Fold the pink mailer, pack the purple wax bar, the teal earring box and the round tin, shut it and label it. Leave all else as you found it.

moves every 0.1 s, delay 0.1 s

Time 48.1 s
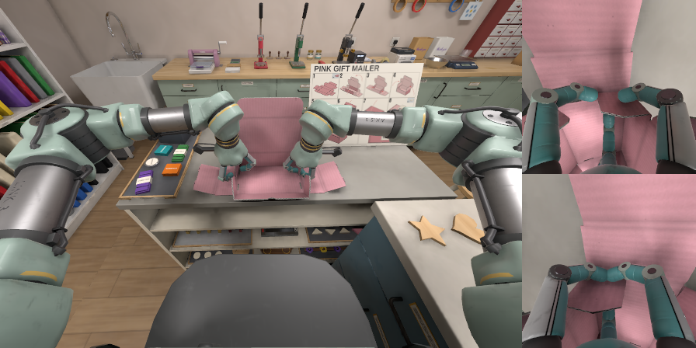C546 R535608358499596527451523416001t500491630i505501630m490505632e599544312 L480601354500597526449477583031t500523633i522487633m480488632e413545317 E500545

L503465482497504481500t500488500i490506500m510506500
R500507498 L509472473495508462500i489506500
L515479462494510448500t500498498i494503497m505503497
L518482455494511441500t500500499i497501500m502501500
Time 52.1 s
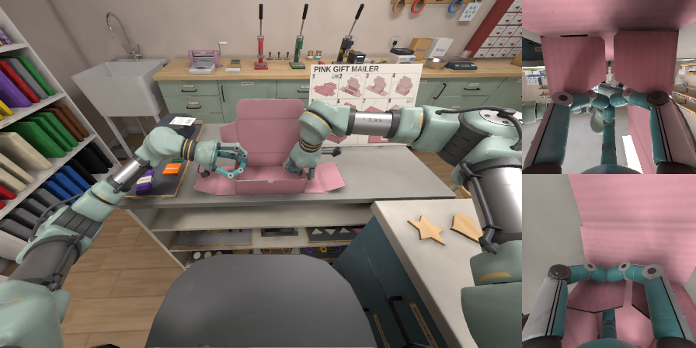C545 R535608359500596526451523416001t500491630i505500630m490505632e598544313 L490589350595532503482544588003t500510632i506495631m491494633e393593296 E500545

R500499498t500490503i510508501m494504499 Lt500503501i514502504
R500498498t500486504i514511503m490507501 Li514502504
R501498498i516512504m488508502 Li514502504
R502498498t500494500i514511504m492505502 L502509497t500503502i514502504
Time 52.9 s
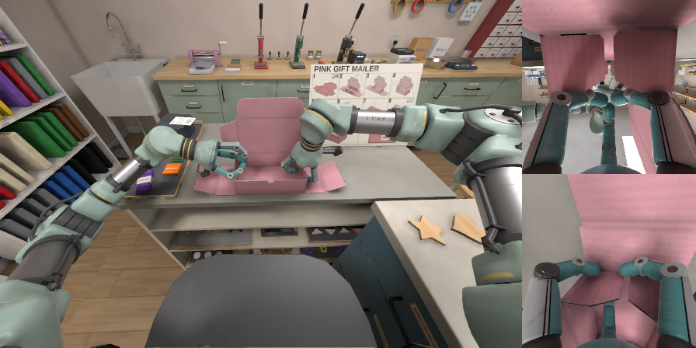C545 R536607357499597526451522416034t500476633i523514632m479512633e599543312 L490589350595532503482545588005t500511633i508494632m491494633e393593296 E500545

R504460489i499498500
R505460489i495496499
R510469489495509505500t500493502i502500503m492505504
R517481490487527514500t500490507i507504507m489507508 Lt500501500
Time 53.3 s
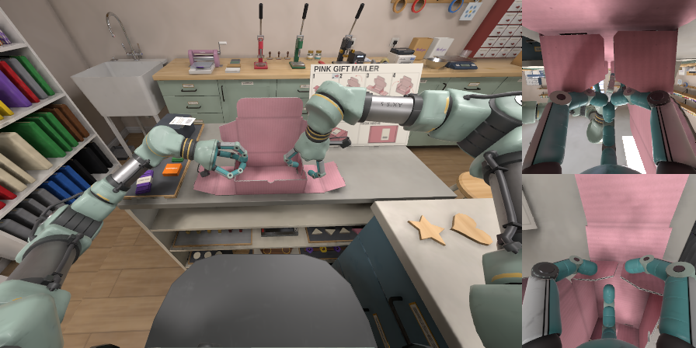C545 R537596354499597526451522416040t500473633i527516634m478513633e601536310 L490589350595532503482545588006t500512633i509495632m491494633e393593296 E500545

R529492493479543523500t500490507i508504507
R542501495475553528500t500493506 L502510497
R556506498473556529500t500495503
R568510499472558530500t500498501 Li515503505
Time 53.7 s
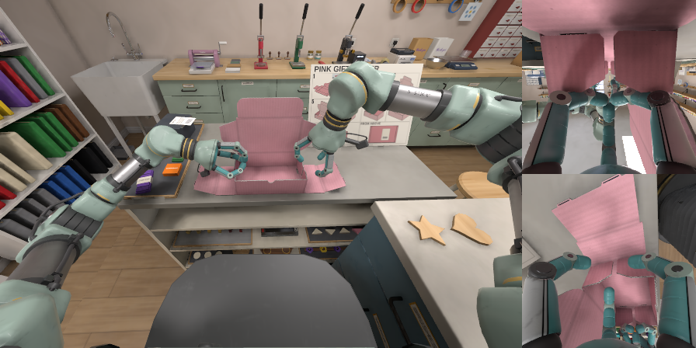C545 R544591351486598511421496439060t500463640i534519640m467519640e610540305 L490589350595532503482545588006t500511633i509495632m491494633e393593296 E500545

R562510499477548525500t500498501
R541507499485531516500t500502499
hold
R504500500t500501499
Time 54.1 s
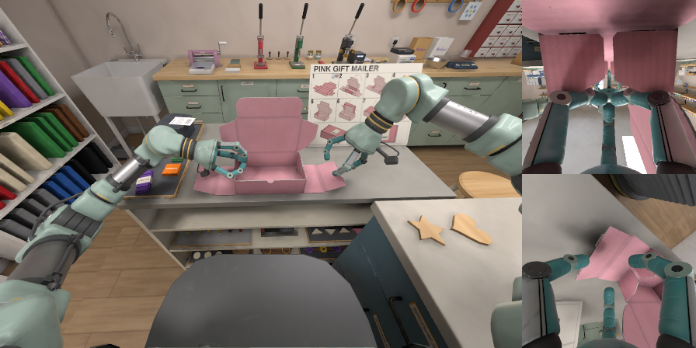C545 R562595350461592500408461494063t500460641i534520641m467520641e624551293 L490589350595532503482545588006t500511633i510495634m491494633e392593296 E500545

Rt500499500 Li514503503
Lt500501500
hold
Li514503503
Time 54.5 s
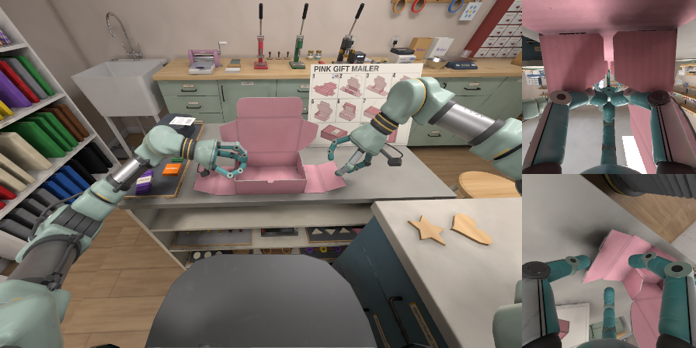C545 R564595350459591500409459498062t500461641i534520641m467520641e625552292 L490589350595532503482545588006t500511633i510495633m491494633e393593296 E500545

hold
R499499500 Lt500501501i514503503
hold
Li514503503
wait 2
R497511499 L501509496
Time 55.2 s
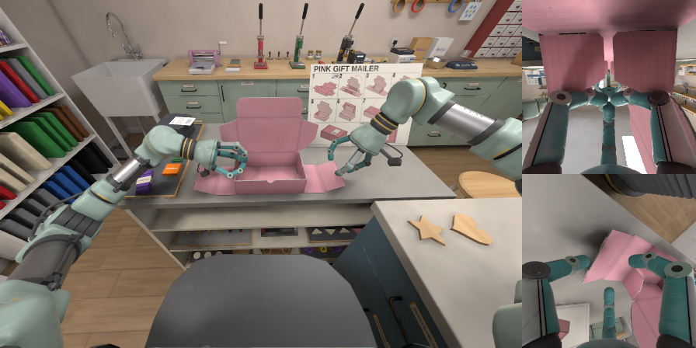C545 R564595350459591500409459498062t500461641i534520641m467520641e625552292 L490589350595532503482545588006t500511633i509495633m491494633e393593296 E500545

R496522499 Li514502503
R494526499 L501508496
R493522499 L501507495
R492513499
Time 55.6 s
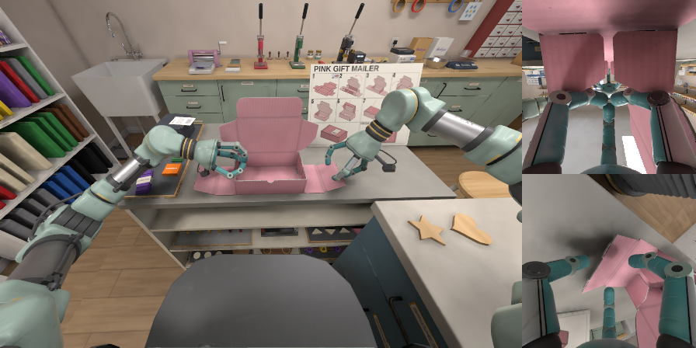C546 R563601350459591499409459498062t500461641i534520641m467520641e625554292 L490589350595532503482545588006t500511633i509495632m491494633e393593296 E500545

R492506499 L501506495
R491501498
R490501498t500499501
hold
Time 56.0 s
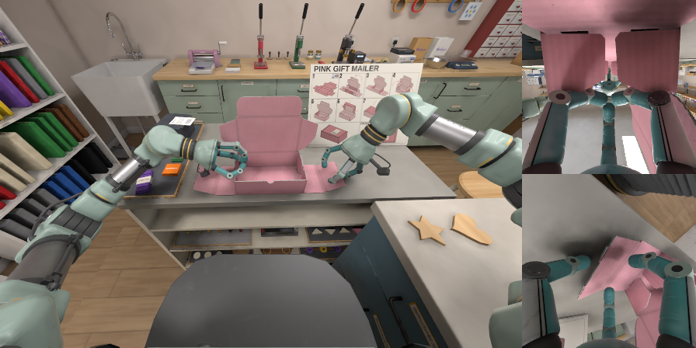C545 R560603350459591500409459498061t500462640i534520641m467520641e624556293 L490589349595532503482545588007t500512633i510495633m491494633e393593296 E500545

Rt500498501
Lt500499500
hold
Rt500497502
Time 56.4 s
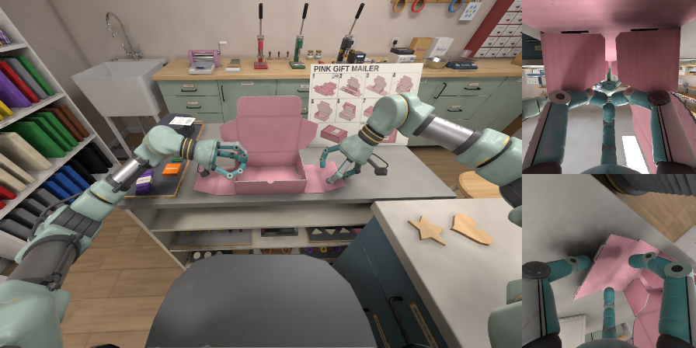C546 R559603350460591500409460498061t500462640i534520641m467520641e624556293 L490589349595532503482545588006t500511633i510495633m491494633e393593296 E500545

hold
R498499499 Li512502504
R496495499
R494490499t500497501
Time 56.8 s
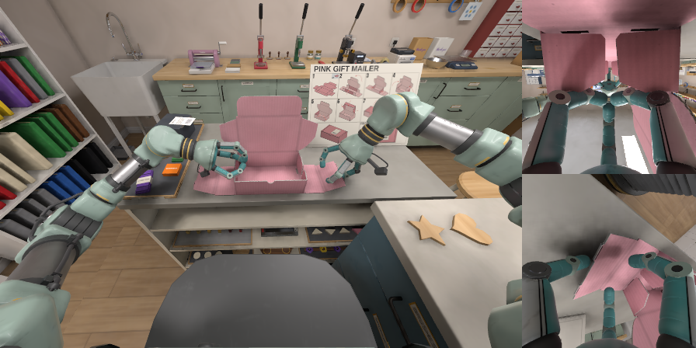C545 R559603350460592500408460498062t500461641i534520641m467520641e624556294 L490589349595532503482545587006t500511633i510495633m491494633e393593296 E500545

R492485499
R491481499t500500499
R489479499t500502499 Li511503503
R487478499
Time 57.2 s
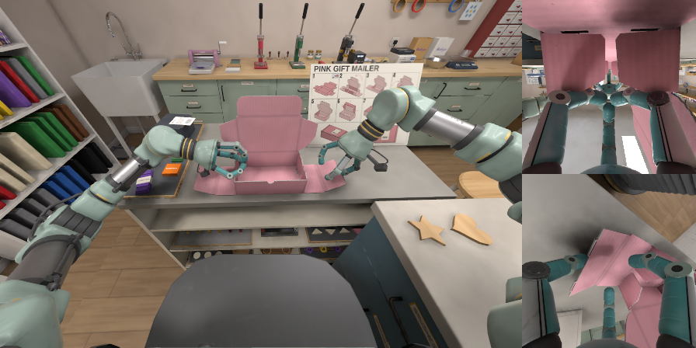C546 R557599350459591500409459498064t500459642i534520641m467520641e623555294 L490589349595532503482545587006t500511633i510494633m491494633e393593296 E500545

R485476499 Lt500501500
R482472499t500502499
R477466499 Lt500501499i510503502
R467461498500500502500
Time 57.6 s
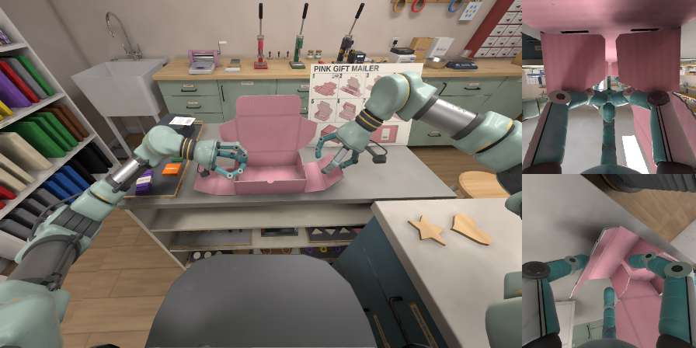C546 R552591350459591500409459498063t500460641i534520641m467520641e620551297 L490589349595532503482545588006t500511633i510495633m491494633e392593296 E500545

R455458498500500506500t500502500
R444463498500500511500
R437473498500500517500e478508519
R441486498499500522500e483521515 Lt500501501i510502503e504510497
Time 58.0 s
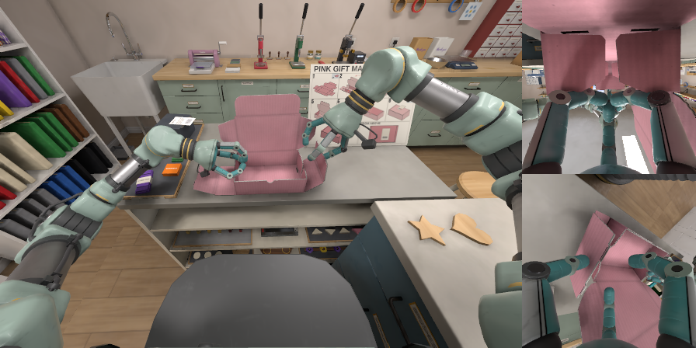C546 R537579350453588500412453498062t500461641i534520641m467520641e614547302 L490589349595532503482545588006t500511632i510495633m491494633e393593296 E500545

R452497498499500524500t500502500
R468503498499500521500 Li509502503
R483503499500500514500 Lt500500501
R493501499
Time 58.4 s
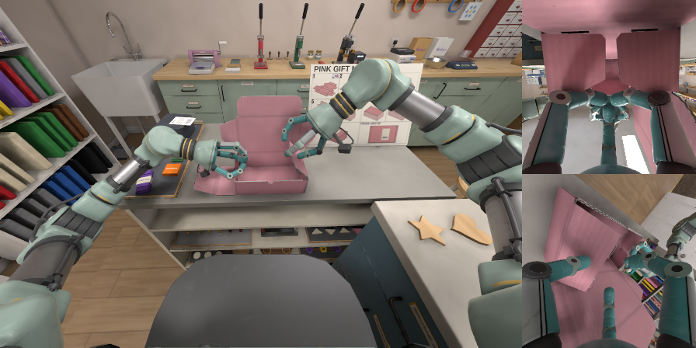C546 R522577350434575499425434499061t500462641i534520641m467520641e611554306 L490589349595532503482545588006t500511632i510495633m491494633e393593295 E500545

hold
hold
Rt500499500
R501501499500500502500 Lt500501501
R510506499500500506500 Li509503502
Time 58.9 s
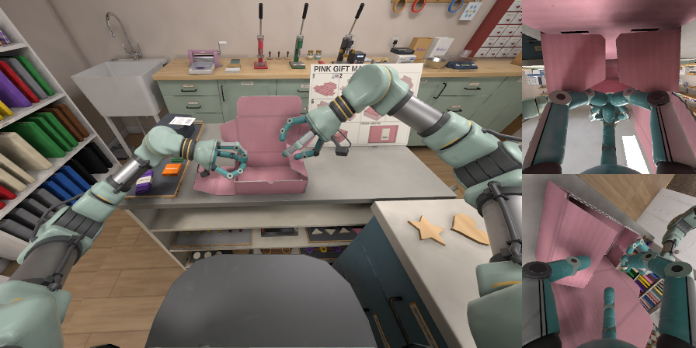C546 R521577350431572499428431499061t500462641i534520641m467520641e611557305 L490589349595532503482545588006t500511633i510494633m491494633e393593295 E500545

R520512500500500510500
R525516500500500507500t500498501
R523516500500500500500t500497501
R514519500500500486500t500496501
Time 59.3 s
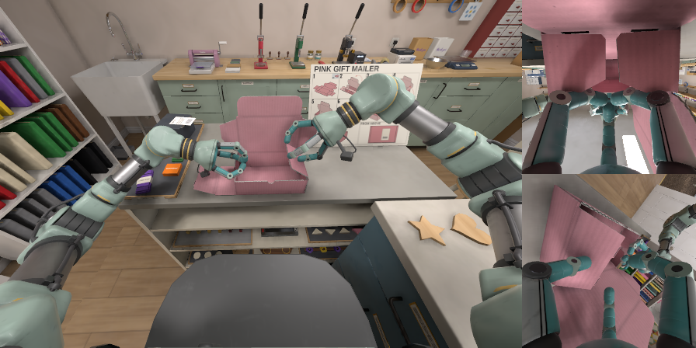C546 R526580350426567499433426498060t500464640i534520641m467520641e615562301 L490589349595532503483545588006t500511633i509495633m491494633e393593296 E500545

R506524501502500473500t500495502
R500529507510502465500t500493502 Lt500500499
R498533512520504463500t500492503
R501533514529506466500t500487505
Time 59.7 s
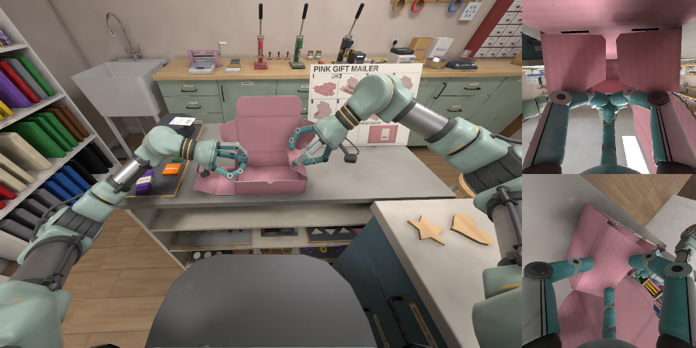C545 R530586350442581501419442497056t500470637i534520641m467520641e614556303 L490589349595532503482545588006t500511633i509495633m491494633e393594296 E500545

R504530511533507472500t500480508
R512521508528511482500t500473511 Li510502503
R517505504522514493500t500488504i499498501
R519495500518516500500t500503499i499497500 Lt500502501
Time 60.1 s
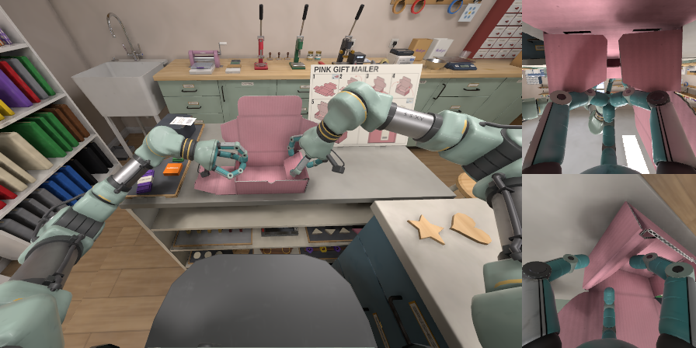C545 R532595355473591532404474491066t500456642i534522641m467520641e611550306 L491589349595531502483545588004t500509631i509495632m491494633e394594296 E500545

R516497499517515504500t500507498i499495500
R511502500514510505500t500506498i498493499 Lt500503502
R509504501511506504500 Li510502503
R507505502508503502500i498493499
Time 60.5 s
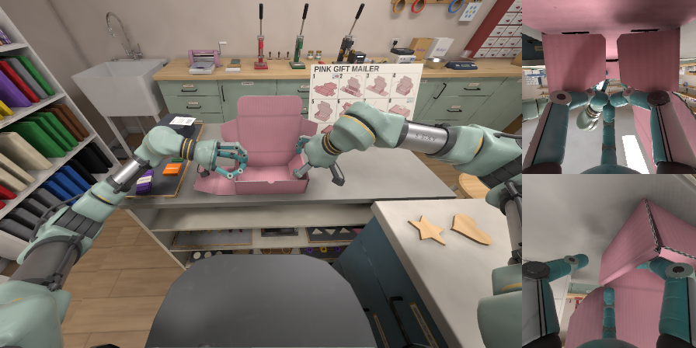C545 R537594355478582552404473501065t500460641i535523641m467520641e616552302 L490589349595532503482545588005t500510632i509495633m491494633e393593296 E500545

R506505502506502501500i497492499
R505506502504501500500 Lt500502501
R504506501502500499500i497493499
R504506501500499499500i497493499
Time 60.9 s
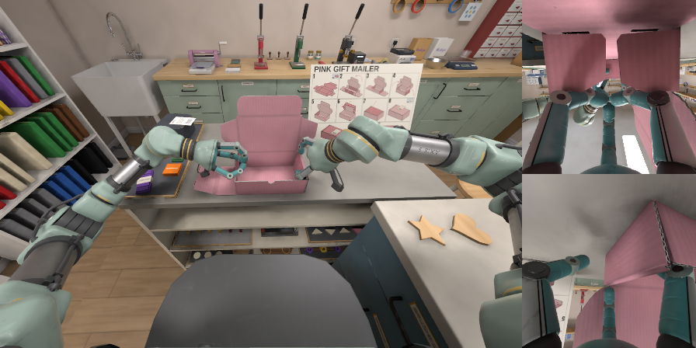C545 R538596356477577559404471502063t500461641i535521641m467520641e618555300 L490589349595532503482545588006t500511633i509495633m491494633e393593296 E500545

R504507501499499498500 Li510501503
R504509501i498491499
R504512501498499498500
R505514501i499490500m500499501
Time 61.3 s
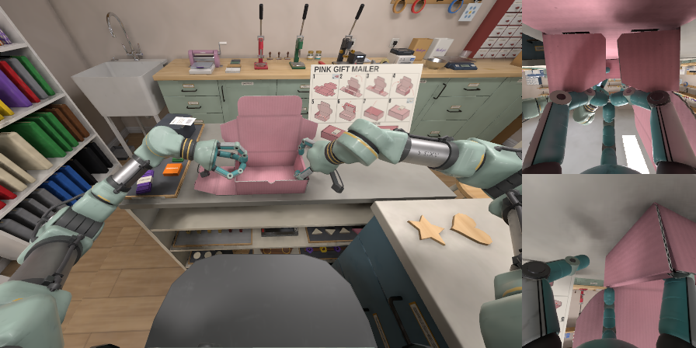C545 R538597356477577559404471501063t500461641i533522640m466520640e618556300 L490589349595532503482545588006t500511633i509495633m491494633e394594296 E500545

R505517502i500489500m501499501
R505518502496500498500m502498502
R505518502495501498500m504497502
R505518502494501498500i502488500
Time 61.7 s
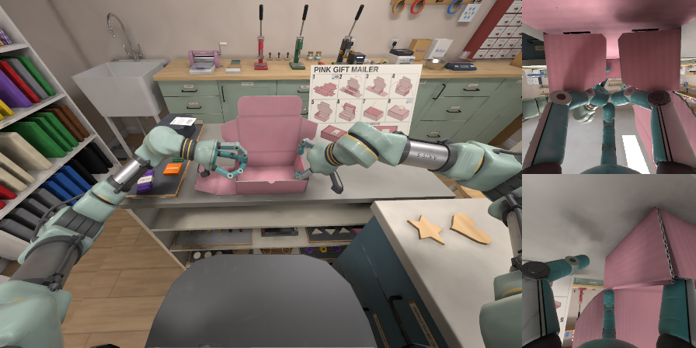C545 R538598357476576560404471500065t500461641i532523641m462522639e619557300 L490589350595531503483545588006t500512633i509495633m491494633e394594297 E500545

R505517502m507495503 Lt500499500
Ri503487500m508494503
Rm510493503
Ri503486499m512492502 Li509501503
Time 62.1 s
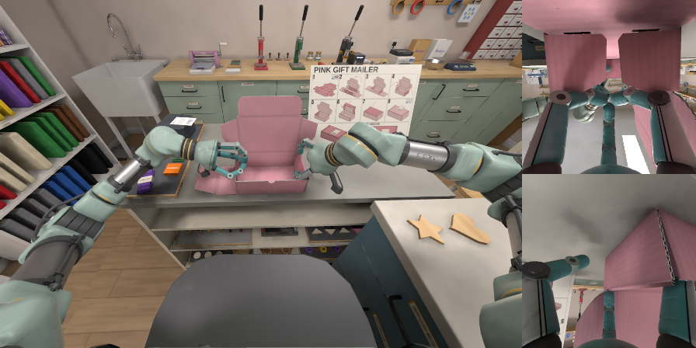C545 R538598357476577559405470500068t500461641i532523641m460524640e619558300 L490589350595531503483545588006t500511633i509495633m491494633e394594297 E500545

Ri503485499m513491502
Rm515491501
R505514501i503485498m516490500
R504507500496501497500i503485498m517490499 Lt500501500
R502499500497502498500i503485498m518489499
R502495499498502499500i502485498m519489498
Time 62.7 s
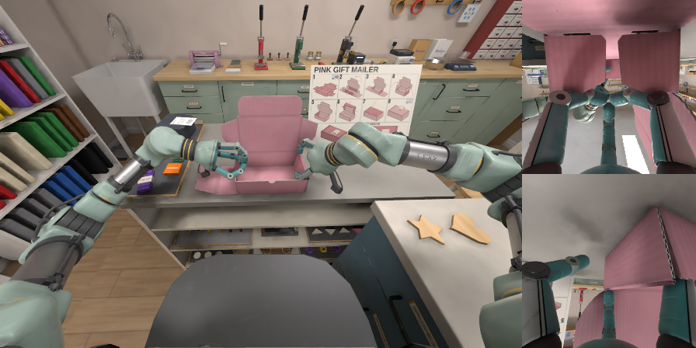C545 R538598357476576560405469500067t500461641i534521641m460523642e619558300 L491589350595531503483545588006t500511633i510494633m491494633e394594297 E500545

R502494498499502499500 Lt500501500i508502502
R504496497m516491496
R504498497500499498500i496490497e500492500
R505500498499498497500i493492497m511495495e501494499 Lt500502501i507503502
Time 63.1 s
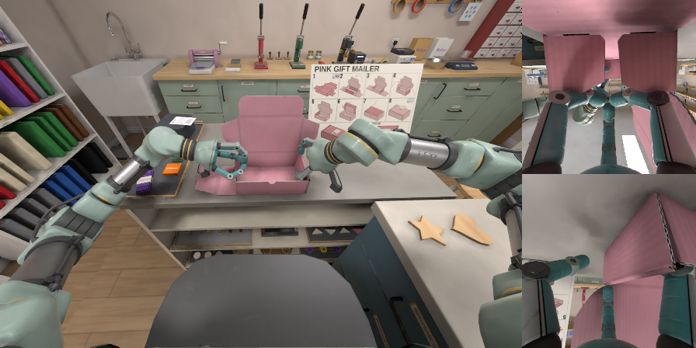C545 R538595356477576561405469503063t500461641i541514642m469516643e618556300 L491589349595532503482545588006t500510632i511494634m491494633e394594295 E500545

R506502499499497497500i492493497m509497496 Li506503501
R506504500i490493497m507498496
R506505500498498497500i489494497m505500498
R505507500498498497500i489493496m504500498
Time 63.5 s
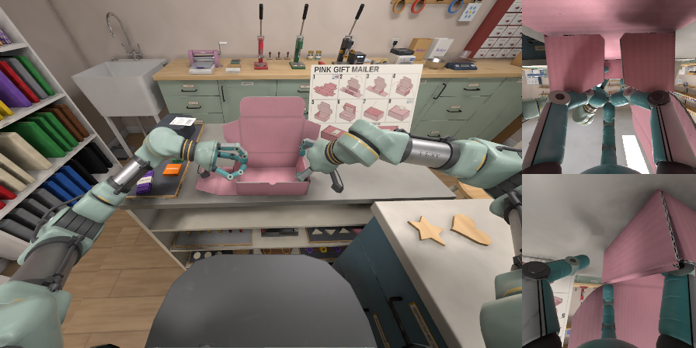C545 R538596356477576561404471500061t500461641i541516642m472515640e619556299 L491589349595531503483545588007t500511632i510494633m491494633e394594295 E500545

R505508501498498497500i490491496m504500498 Li506503501
R504510501497499498500i489491496m504500499
R505512501i489492496m504501500 Li506503501
R505513501496500499500i488492496m504501500
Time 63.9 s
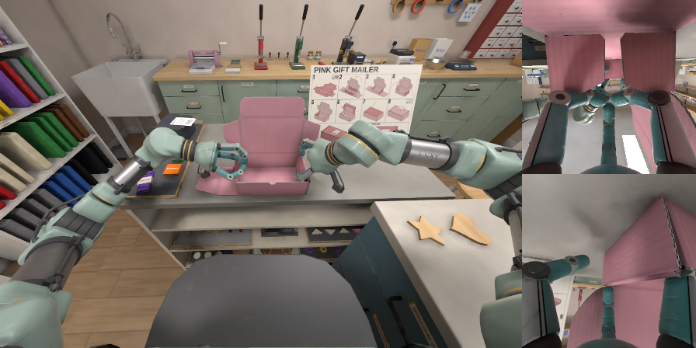C545 R539597356477576560404472499062t500461641i537518641m469517639e619556299 L491589349595531503483545588007t500511633i510494632m491494633e394594296 E500545

R505515502495500499500m504501501 Li506503502
R504518502i489491497m505500502
R504519502494500498500 Li506503502
Rm508499503
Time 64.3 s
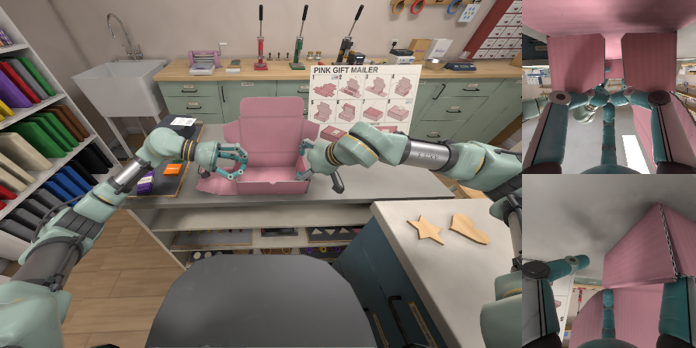C545 R539598357476577560404471499063t500461641i533520640m464520638e619557299 L491590349595531503483545588006t500512633i509494632m491494633e394594296 E500545

Ri493490498m510499504
Ri494490498 Lt500499500
Ri496490498m513498504 Li506503502
Ri497490498m515497503
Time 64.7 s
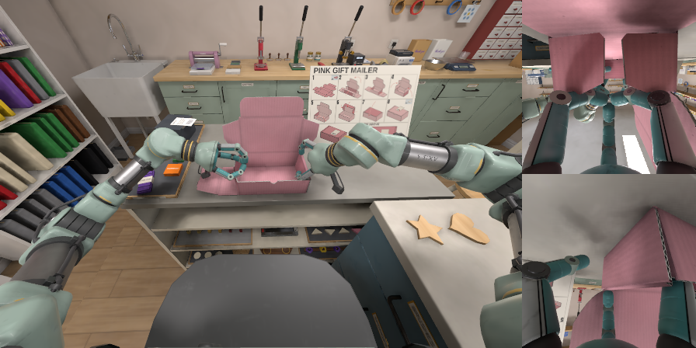C545 R539598357476576560404471499064t500461641i530520640m460522640e619558300 L491590350595531503483545588006t500511633i509495632m491494633e394594297 E500545

Ri498490498m517496502
Ri499490498m518495501 Li506503502
Ri499490499m520494500 Lt500501501
Ri500490499m521493499
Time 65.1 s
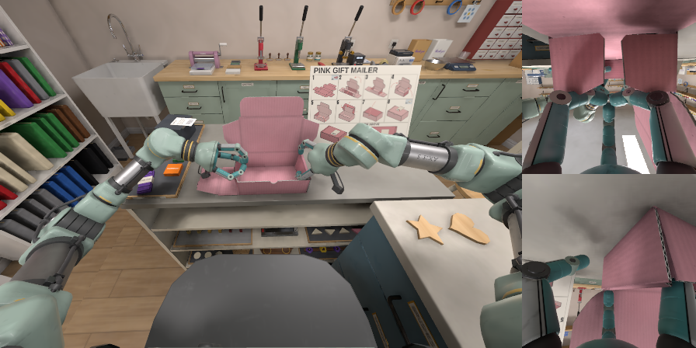C545 R539598357476576560404471499066t500461641i530520640m459523642e620558300 L491590350595531503483545588005t500510632i510495633m491494633e394594297 E500545

Rm522493499 Lt500502501
Ri501490499m523492498 L502507500t500502500i505503501
Ri501490499m524492497 L503509500
Ri502490499m525491496 L504510501
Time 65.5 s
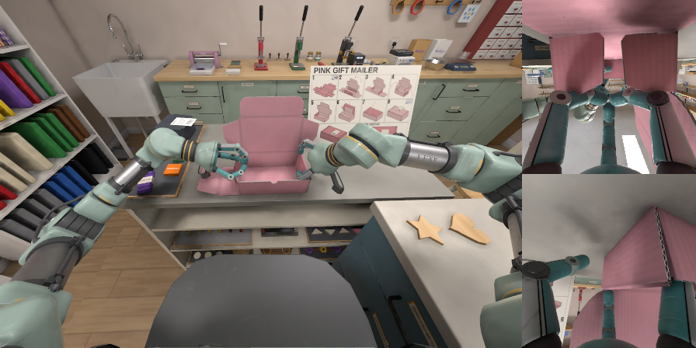C545 R539598357476576560404471499065t500461641i531519640m460523642e620558300 L491590350595531503483545588006t500510633i510495633m491494633e394594297 E500545

R503515500494501497500m526491495 L505512501i505503501
R503509500495501498500i502491499m527490495 L505513501i506503501
R503503500496502499500i502491499m527490494 L505514501t500503502
R504497500497502500500i502492499m527490493 Lt500504502i507503501
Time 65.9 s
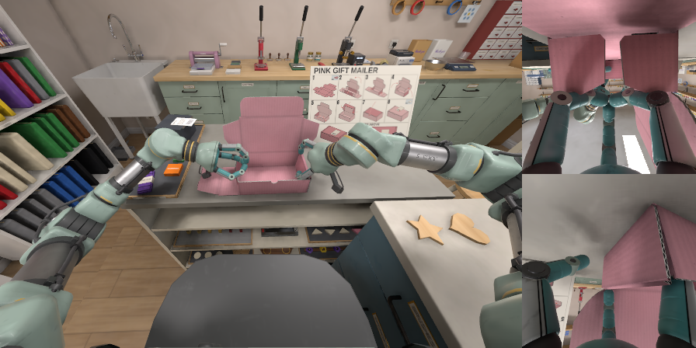C545 R539598358476576561404471499065t500461641i532518640m461522642e619558300 L491590350595531503482544588004t500509631i508495633m491494633e394595297 E500545

R504494499498501500500m526490492
Ri499494499m524490492 Lt500506503i509503502
R505499498499499498500i497493499m518491493
R505502498499498497500i496494498m512493495 L503512498t500506503i510504502
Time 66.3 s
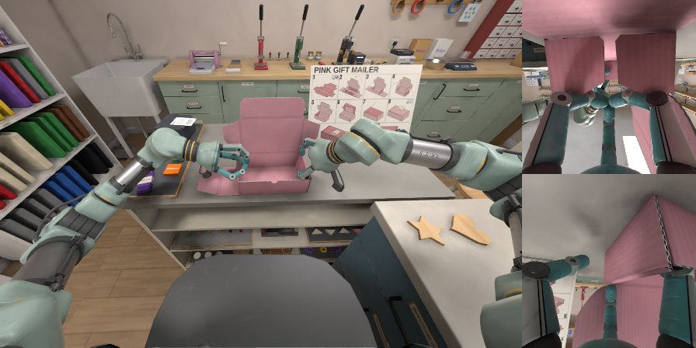C545 R539596357476576561405470501058t500461641i538517641m476519640e619557299 L492590350595532504482544588003t500509631i507494632m491494633e394594296 E500545

R505504499m508495496 Lt500506503
R505504499498498498500i494494497m505496497 Lt500506503i511504503
Ri493494497m503497498 Li512504504
Rm501497499
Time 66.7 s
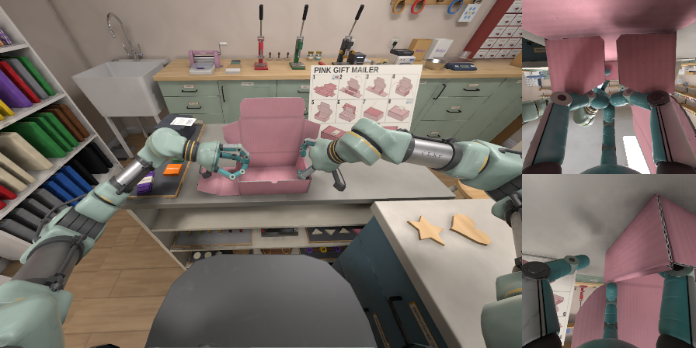C545 R540595357477576561404471499057t500461641i538518642m479517638e620556299 L492590349595532504482544588004t500511633i507494631m491494633e394594296 E500545

Ri493494497m499498500 Li513504504
Ri493494497m497498501 Li513504504
Ri493493497m496498501 Li514504504
Rm494498502
Ri494492498m493498502 Lt500503501
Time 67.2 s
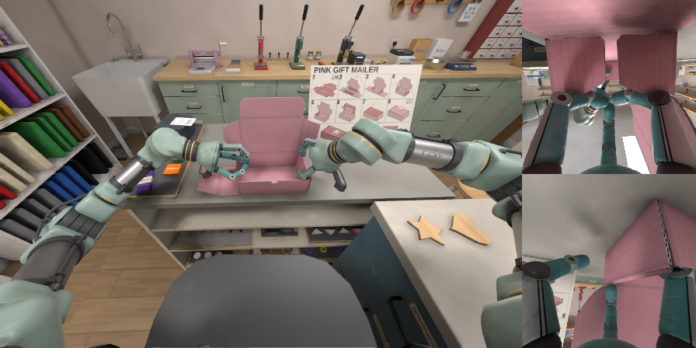C545 R540596357476576560404471499057t500461641i535520641m475518638e620556299 L492590349595532503482544588006t500512633i507494632m491494633e394594296 E500545

Rm493499502 Li515504504
Ri494492498m494500502 Lt500502501
Li516505505
Ri495491498m498502500 Lt500501501
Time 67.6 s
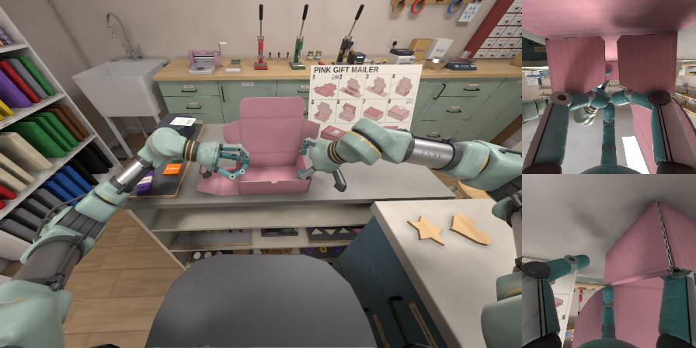C545 R540596357477577560404472499061t500461641i533521641m468517641e620557298 L492590349595532503482545588006t500513633i507494632m491494633e394594296 E500545

Rm500502500 Lt500501500i517505504
hold
Ri495490498 Lt500501500
Rm500501500 Li518505504
Ri496490498
Lt500500501i518506504
Ri496490498
Li519506504
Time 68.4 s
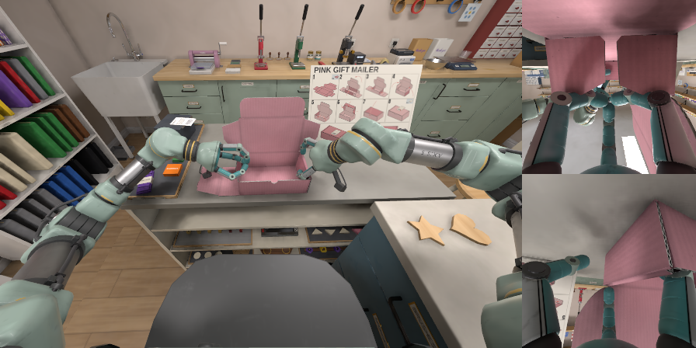C545 R540596357477577560404472499062t500461641i533520641m466519641e620556298 L492590349595532503482545587005t500512633i508494632m491494633e394594296 E500545

Ri496489498 Lt500501500
R504500500501500499500
R504500501502499498500 L502513498i520506504
R505500502502499497500i496489498 Lt500501500
R505500503503498496500 L503514498
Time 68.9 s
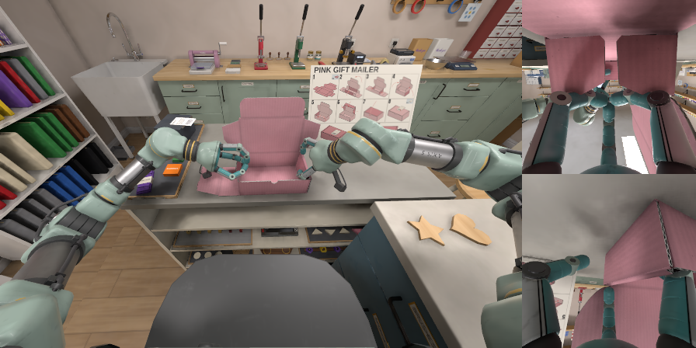C545 R540596357477576560404472499062t500461641i534520641m466519641e620556298 L492590349595532502482545587005t500511633i508494633m491494633e395594296 E500545

R506501503503498495500 Li520507504
R506501504503498495500 Lt500501500i520507503
R506501504503499496500i496488497
hold
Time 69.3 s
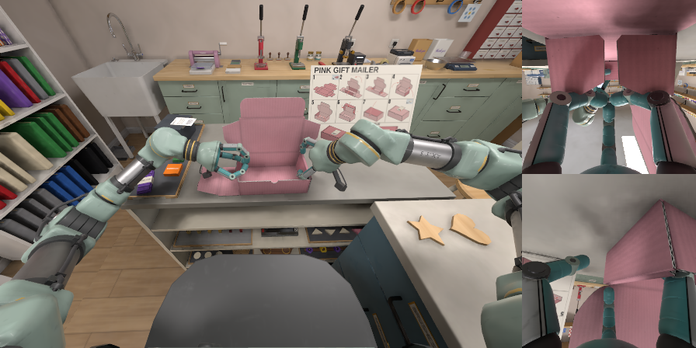C545 R540596357478576562403475497063t500461641i534521641m466519641e620556299 L492590350595532503482545587005t500511632i508494633m491494633e395594297 E500545

R506502503 Li521507504
Ri494486497 L503515497
Ri494485497 Lt500501501i521508504
R506502502i493485497
Ri493484497
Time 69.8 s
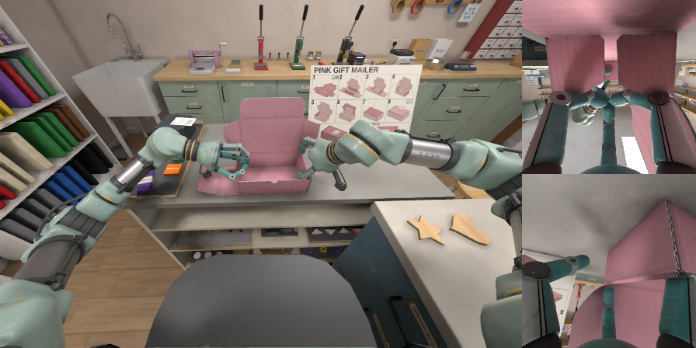C545 R540596358479575563403476496064t500461641i536522641m466519641e619556299 L492590350595532503482545587005t500511632i508494632m491494633e395594297 E500545

Li522508504
R506503502
R507504502500499498500i492483497
R507505503
R507507503499499498500i492482497 L503515498
R507508503e503499498 Lt500502501i522508505
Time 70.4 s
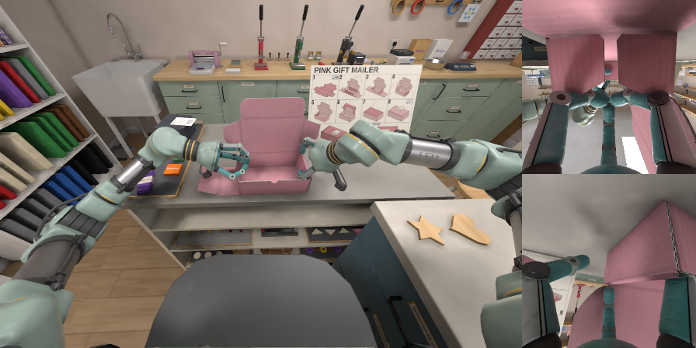C545 R540596358479575562403477496063t500461641i535522641m466519641e620556299 L492590350595532503482545587005t500511632i508495632m491494633e395594297 E500545

R507509503i493481497
R508510503499500498500 Li522508505
R508510503i495480497 Li522508504
R508512503498501498500
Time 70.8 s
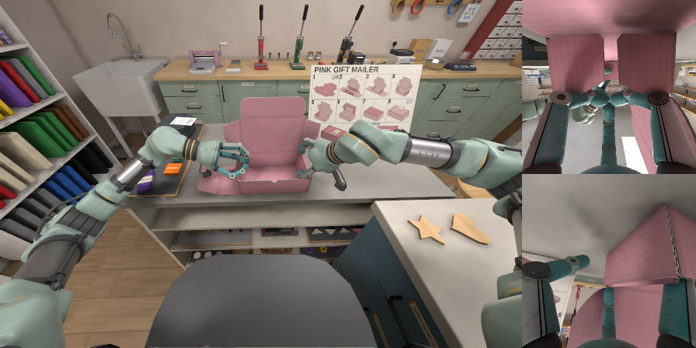C545 R540597358478576561403476495062t500461641i532522640m466520641e620555300 L492590350595532503482545587006t500511633i509495633m491494633e395594298 E500545

R508515503498501498500i496480497
R508517503497501498500i497479497
R508519503i498479497m503499500 Lt500501501
R508519503i499479497
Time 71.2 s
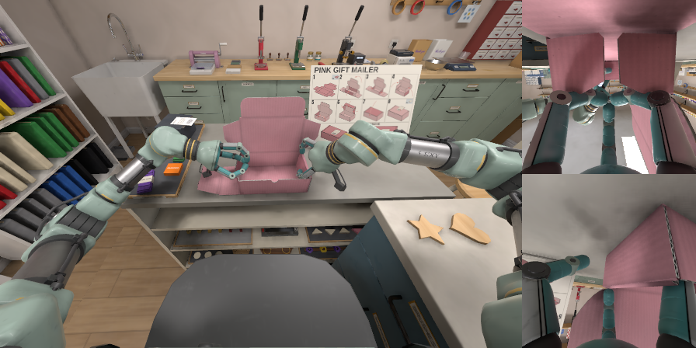C545 R540597358478576561403476496063t500461641i531522640m463521640e620556300 L492590350595532503482545587006t500511633i509495633m491494633e395594298 E500545

Ri500479497m506498501 Li521507503
Ri501479497
Ri502478498m508497502
Ri503478498m509496502
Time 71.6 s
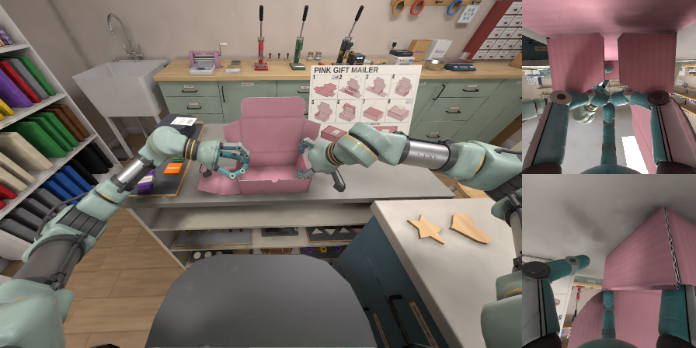C545 R540598359478576561403475496064t500461641i530521640m461522640e620556300 L492590351595532503482545587006t500512633i509495633m491494633e395594298 E500545

Rm510496501
R509515503i504477498m511495501 Lt500500499
R509512502498500496500i505477498m512495501 L504516498
R510509502499500496500m513494500
R510507502500499496500i505477497m514494500 L504517498
R510504502501499496500 Lt500501501
R510502502502499496500i505476496m513494498 Li522506503
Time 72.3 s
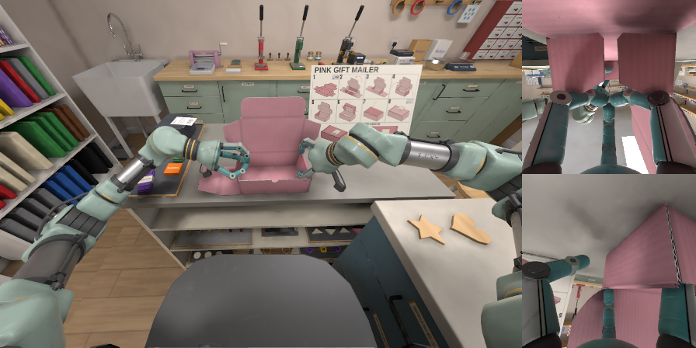C545 R540597359478575562403476495064t500461641i532521641m463521642e620556299 L492590350595532503482545587005t500510632i509495633m491494633e395594298 E500545

R510499501502499496500m512494498
R510497501503498497500m511495497
R510497500m508496497 Lt500502502i522506504
R509499500i499477495
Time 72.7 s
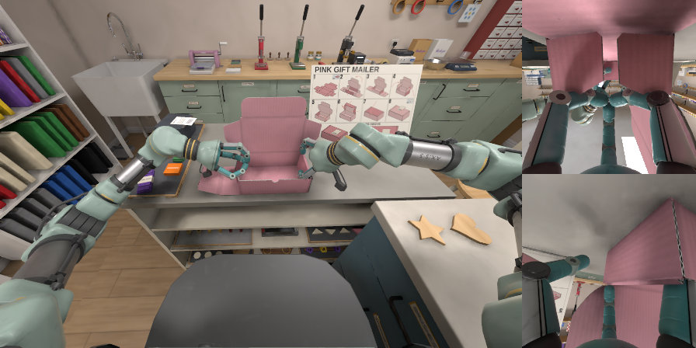C545 R541596358479573565403477494061t500461641i537519642m471518642e620556299 L492590350595532503482545587005t500510632i509495632m491494633e395594297 E500545

Ri498479494m501499498
Rm498500499 Lt500502501i521507504
Ri496481494m493503501
Ri495483495m492504502
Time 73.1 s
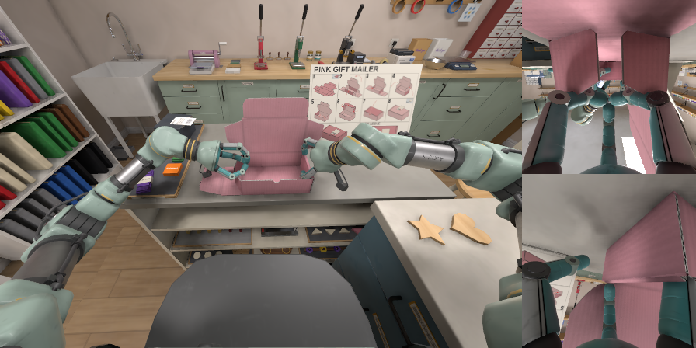C545 R541595358479573565403478493058t500461641i540514641m475515639e620555298 L492590350595533503482545587006t500511633i510494632m491494633e395594297 E500545

Ri494484495m493504502 Li520507504
R507501501500500498500i493485495 Lt500502500
Ri492485495
R506502500i491486495m499500500 Li519508504
